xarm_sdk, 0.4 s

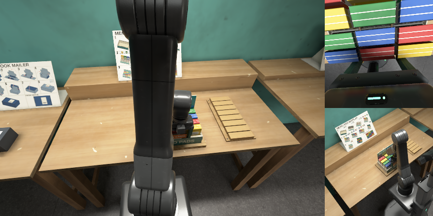R 330 -128 94, -1 0 -100, 0 -100 0, 99. Base. Head -6 44. Camera -88 -10 698, 71 -8 -70, -11 -99 0
arm.set_servo_cartesian([330.1, -128.3, 94.1, 180.0, 0.5, -0.1])
arm.set_gripper_position(765)
base.move(0.0, 0.0, 0.0)
head.move(-6.3, 44.2)

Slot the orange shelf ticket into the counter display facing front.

arm.set_servo_cartesian([329.6, -127.6, 116.7, 180.0, 0.5, -0.1])
base.move(-0.1, -0.1, 0.0)
head.move(-6.2, 44.2)
